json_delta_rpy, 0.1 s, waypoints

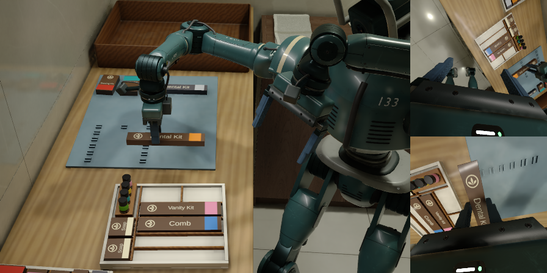R 351 -451 126, 0 0 -100, -81 -58 1, 33. L 420 -47 349, 24 -21 -95, -18 -97 17, 110. Base. Camera 1110 297 956, -62 -48 -62, -61 80 0

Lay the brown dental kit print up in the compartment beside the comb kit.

{"right": {"position": {"x": 67.2, "y": 69.7, "z": 0.2}, "rotation": {"roll": -0.2, "pitch": 0.5, "yaw": -1.7}, "grip": 0.28}, "left": {"position": {"x": 0.0, "y": 0.1, "z": 0.3}, "rotation": {"roll": 0.2, "pitch": 0.3, "yaw": 0.1}}, "base": {"forward": 0.4, "left": 0.3, "turn_left": 0.0}}
